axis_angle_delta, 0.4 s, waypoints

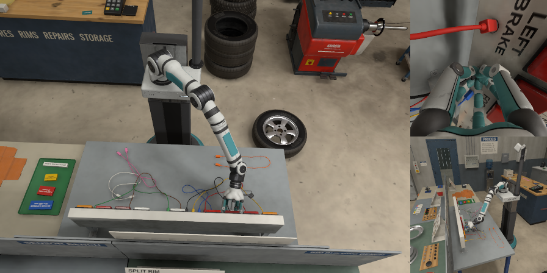R 767 413 999, 84 -11 -53, 35 -64 69, 4, tips 0 -16 146, 6 -7 141, 4 3 141, -6 7 142, -15 2 145. Base. Camera 1194 247 2393, -55 1 -84, -4 100 4

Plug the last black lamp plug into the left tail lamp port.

position: 1.1 0.0 0.0; rotation: 0.03 -0.99 -0.15 0.6; gripper: 1.6; thumb: 0.0 2.6 -1.8; index: -2.1 1.2 -2.0; middle: -1.5 -1.8 -2.1; ring: 1.6 -2.1 -2.2; little: 3.5 0.2 -2.7
base: 0.0 0.0 0.0
